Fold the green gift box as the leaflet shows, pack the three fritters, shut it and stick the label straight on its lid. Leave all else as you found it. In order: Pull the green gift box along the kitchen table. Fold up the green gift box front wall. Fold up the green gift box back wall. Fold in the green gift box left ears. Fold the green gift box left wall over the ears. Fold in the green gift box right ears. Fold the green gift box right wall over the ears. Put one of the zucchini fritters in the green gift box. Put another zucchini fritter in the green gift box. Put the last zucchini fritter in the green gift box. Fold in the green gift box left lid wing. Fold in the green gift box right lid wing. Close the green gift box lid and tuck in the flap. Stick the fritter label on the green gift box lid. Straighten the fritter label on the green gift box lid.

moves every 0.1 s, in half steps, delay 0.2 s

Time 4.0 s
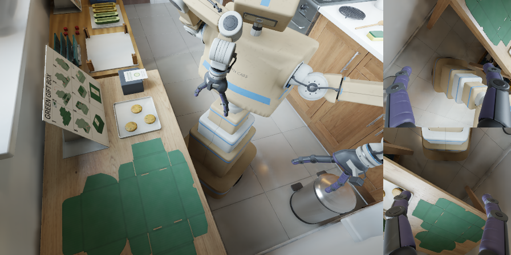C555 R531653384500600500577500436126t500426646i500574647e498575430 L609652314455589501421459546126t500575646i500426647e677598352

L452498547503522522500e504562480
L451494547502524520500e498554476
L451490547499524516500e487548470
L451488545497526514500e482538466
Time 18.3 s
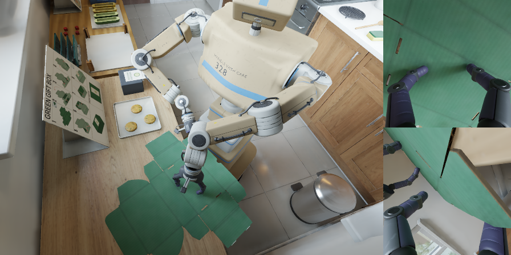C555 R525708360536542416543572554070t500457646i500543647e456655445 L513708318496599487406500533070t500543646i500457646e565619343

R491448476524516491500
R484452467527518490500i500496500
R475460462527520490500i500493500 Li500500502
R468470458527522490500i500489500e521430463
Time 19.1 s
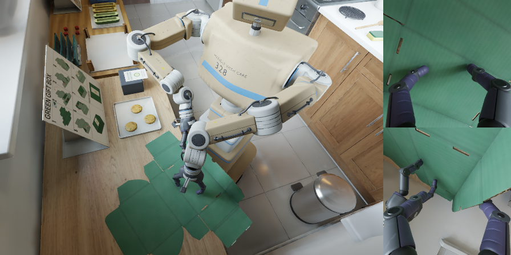C555 R516692350524565428565545561078t500457646i500551646e458628433 L513708318497599487406501533070t500544646i500458647e565619344

R466516470514514496500i500485500
R474518477507506498500i500485500 Lt500499500
R484512486 Li500498501
R492504493
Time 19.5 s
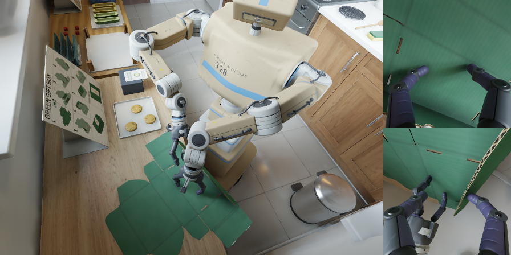C555 R508695343520574436575531559072t500456646i500545646e461626429 L514708318496599487406501533070t500544646i500458647e565619344

hold
Ri500487499
R497500497t500494500i500494500
R499480502499502504500t500492500i500496500
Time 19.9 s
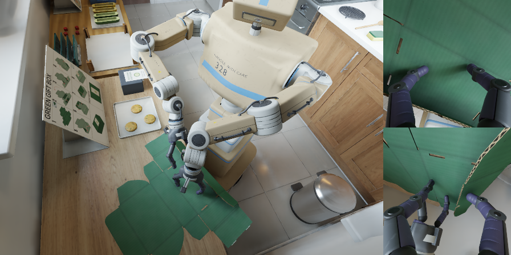C555 R506696342520575437575529559071t500456646i500544647e462627428 L513708318496599487406501533070t500544646i500458646e565619344

R502458507t500494500i500497500 Lt500499501i500497502
R498446506i500499500
R489442501500502500500i500500501
R480448497501504496500i500501500
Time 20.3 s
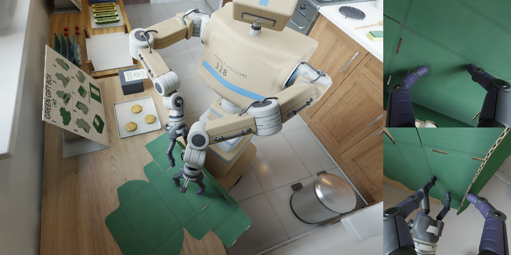C555 R506690342519575437575530558078t500449646i500544647e461624429 L513708318496599487406501533069t500543646i500457647e565619344

R476460496505506491500i500505500
R472472495508512484500i500506499
R470488494510516478500 L506510502i500497501
R468494495511518474500i500503500 L508494503502498501500
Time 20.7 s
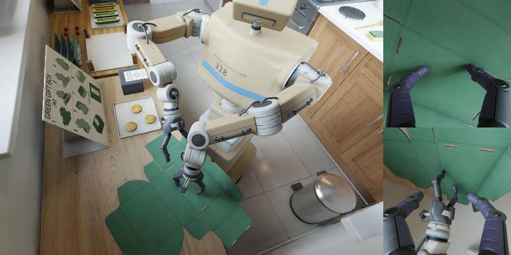C555 R501681342520575438579525556081t500449646i500546647e460618431 L513708318496599487406501533069t500543646i500457647e565619344

R470496496511520474500 L513478506504492501500
R470494496511520474500 L521476511506482502500i500499500
R472494497508518475500 L532486519510472501500t500500499i500502499
R471494499509520473500 L537494521511466499500
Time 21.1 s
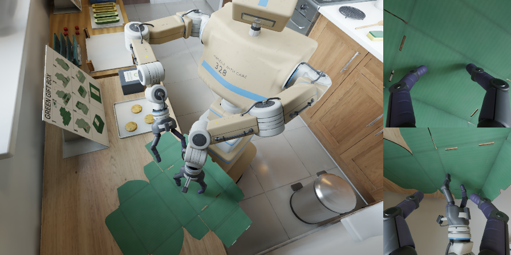C555 R494680340526576440590504544085t500449646i500550647e457619434 L515705318497599488404500529071t500543647i500455648e566617343

R469496498511520474500 L537496521511464498500
R468496495511520474500 L537498521511462498500t500501500
R468496495511520474500 L535498520511466499500
R470496496511518474500 L523498512506480500500
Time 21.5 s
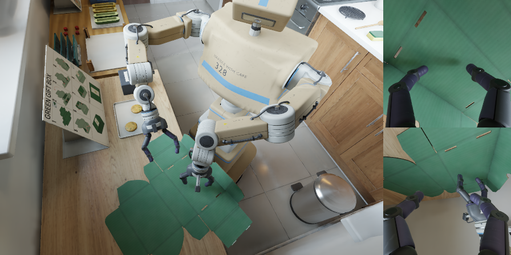C555 R487679339533574441594483530085t500449646i500550647e456622435 L522704323499600495400499503069t500543646i500457647e572615337

R472494497509518473500 L511498506
R469496498508520475500
R467496497511520474500
R469496498511520474500
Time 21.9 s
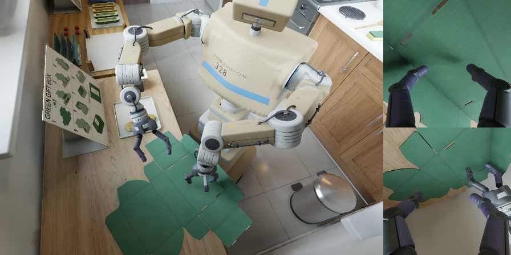C555 R480678338539571442591462514085t500449646i500550647e456624435 L526704325499600499400499490070t500544646i500457647e576616333

R472496497510518476500
R483496501504512487500
R497496501501504496500
hold
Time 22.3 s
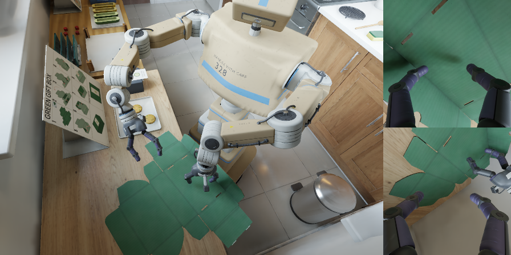C555 R473678337544568442583445499085t500449646i500550647e457625433 L526705325500600499400500490070t500544646i500457647e576616333

hold
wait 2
L504498501
L506500500
hold
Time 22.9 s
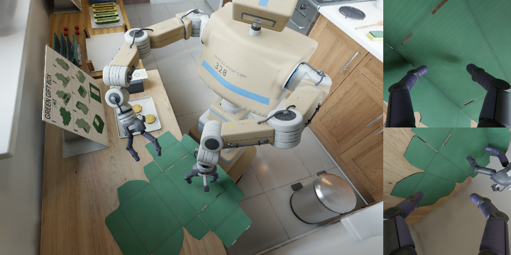C555 R473678337544568441583444498085t500449646i500550647e457625433 L526705325500600499400500490070t500544646i500457647e576616333

hold
hold
R502510501 L503506503502498501500
R501522496 L503516503
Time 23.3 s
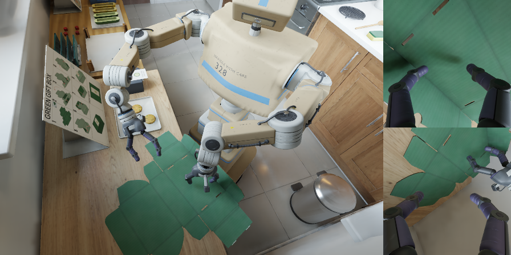C555 R473678337544568441583444498085t500449646i500550647e457625433 L526705324500600499400500490070t500544646i500457647e577616333

R503526492 L502520501
R502526494 L502518501497500501500
R502526494 L505510504494500513500
R501528492 L509508503491500527500
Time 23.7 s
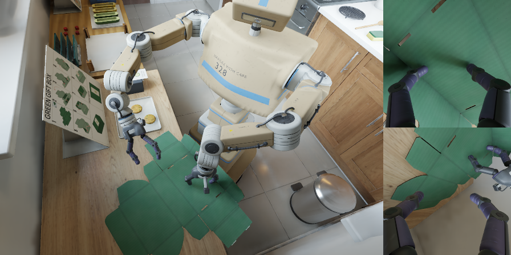C555 R473683335544568442583444498085t500449646i500550647e459627431 L526708324500600500401500489070t500543646i500456647e576618333

R503526491499498502500 L511508504489500532500
R504524493 L509506503490500530500i500501501
R513526494497500501500 L505506504496500520500i500501501
R522528492496502501500
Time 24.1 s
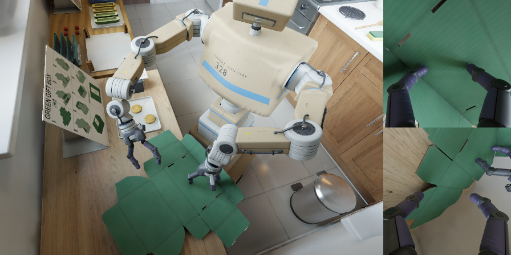C555 R473689333545568442583445499085t500449646i500550647e463630427 L527708325481598492402480490070t500544646i500457646e588618326

R524528491496502501500 L499504502499500502500
R526528492495500503500 Lt500500501
R528522492493500502500
R530516493491502501500
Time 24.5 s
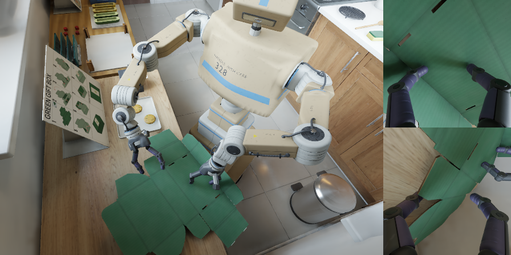C555 R477696331544567440584445500085t500449646i500550647e465635426 L527708325476597491404475490070t500544646i500457646e593619323

R532512494491502501500 Li500501501
R532508494491500501500 L499506502501500498500
R527504496489498502500 L498506499505500485500
R525502500488496504500 L494508498511500472500
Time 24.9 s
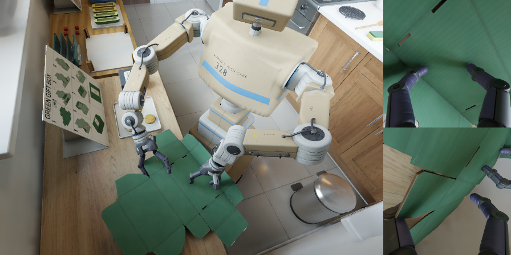C555 R483700329543564436584447503085t500449646i500550647e464641428 L527708325476597491404475490070t500544646i500457646e593619323

R525502502488496504500 L490510499513498468500t500501500i500503501
R527500503485494506500t500503501 L492512499511498468500t500502500
R525496508480490508500e484514522 L496514501508498477500t500503500i500505500
R525490515475486513500t500507502 L499518502504498487500t500504500i500506500
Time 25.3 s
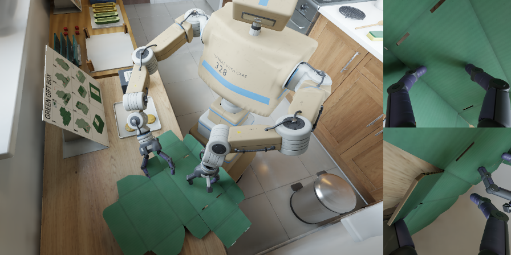C555 R486701328542560432586450510089t500445645i500550647e463644430 L526708324495600498401495490070t500541646i500454647e582618329

R524488517471482516500t500509502 Lt500506501i500506500
R522490516473482516500t500511502 Lt500508502i500505500
R522490516477482520500t500513501 Lt500509502
R522488516478480522500t500514501 Lt500510502
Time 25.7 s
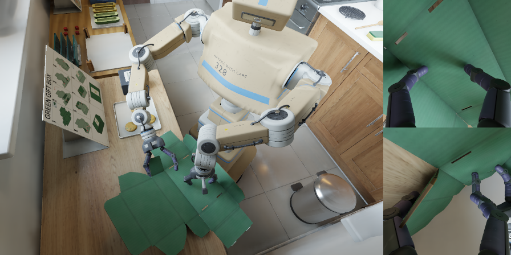C555 R488700331543552426589463526092t500442646i500550647e458647437 L525708324502600501401503489065t500539644i500457647e573619335

R522490516480478523500t500515501 Lt500511502
R520492515482478523500t500514501
R520496515481478525500t500513500 Lt500512502i500503500
R520500515482480528500 Lt500513502
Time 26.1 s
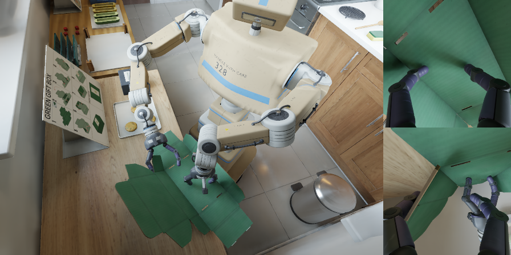C555 R491699335544548424590483541086t500448646i500550647e455648442 L525708324502600501401502489065t500539645i500458647e573619335

R523502518486486529500 Lt500514502
R528506518488494530500t500506500 Lt500515502
R525510513493506527500 Lt500516502i500501500
R521510505501516523500t500504500 Lt500517501i500499500
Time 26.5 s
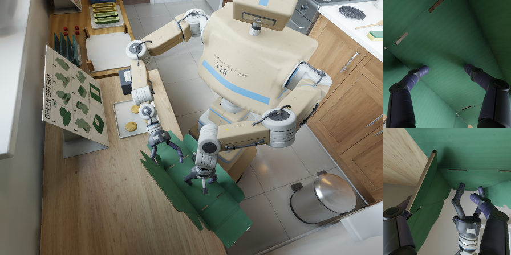C555 R494699338542548423586507551081t500453646i500550647e453647444 L525708324501600501401502489063t500539646i500459647e574619335

R519510500505522523500 Li500497500
R518510498506524521500t500503500 Lt500518501
R516514497505522516500t500502501e521498469 Lt500519500
R514516496504518514500
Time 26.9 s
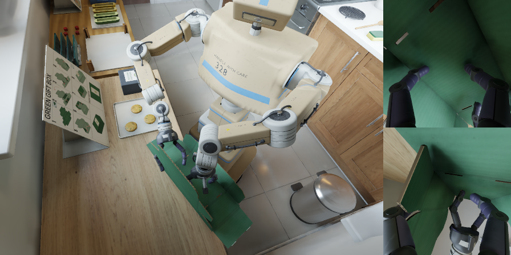C555 R497702339522554419589523539081t500453646i500550647e454647443 L525708324501600501401501489065t500540646i500458647e574619335

R511518493t500502501 Lt500520500
R511522493t500502500 Lt500516500i500503500
R508516496 Lt500502501i500513499
Ri500501500 Lt500492499i500524496
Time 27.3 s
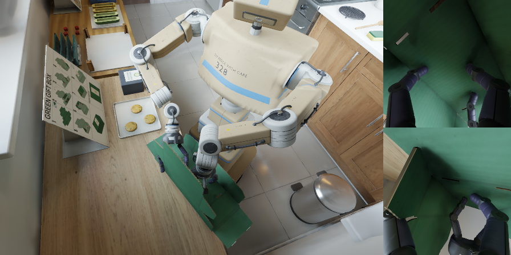C555 R498705337509556418591529530084t500450646i500550647e457648438 L526708324501600501401501489067t500542646i500457647e574619335

R504514499i500502500 Lt500484498i500525495
R504514499501500503500 Lt500490499i500509498
Lt500507502i500480503
Ri500502501 Lt500510503
